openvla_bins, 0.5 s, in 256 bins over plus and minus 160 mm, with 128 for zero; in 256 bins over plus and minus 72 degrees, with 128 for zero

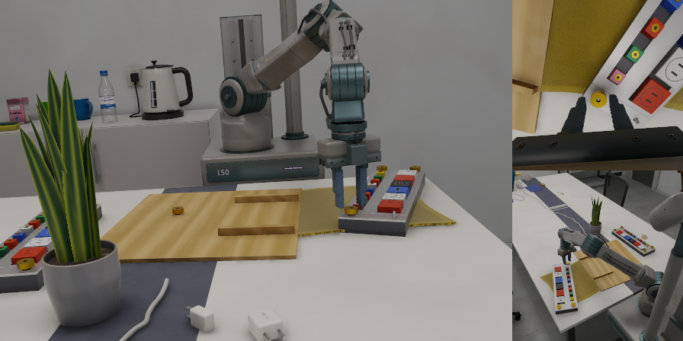R 181 57 1030, 7 97 22, 96 -12 26, 34. Base. Camera 355, -7 -97 -22

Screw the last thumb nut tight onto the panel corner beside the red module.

53 108 157 122 46 109 92 128 128 128
